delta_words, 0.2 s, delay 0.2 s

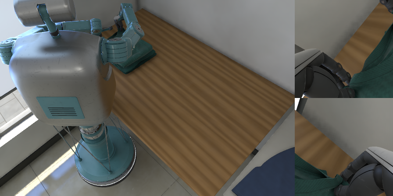R -249 1028 1375, 3 100 -4, -63 5 78, 0, tips 14 39 124, 20 53 126, 4 54 124. L -383 1034 1243, 4 100 -6, 51 -7 -86, 2, tips 16 -37 124, 25 -52 125, 4 -55 124. Base. Camera 1888, -4 80 59, 100 6 0

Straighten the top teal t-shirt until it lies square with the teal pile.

R left 4 down 1 away 6 tipaway 4 tipleft 3 open 39t501482500i501520500m500519501 L left 4 away 5 tipaway 2 tipleft 2 open 36t500516501i496479500m500482501 B500500500
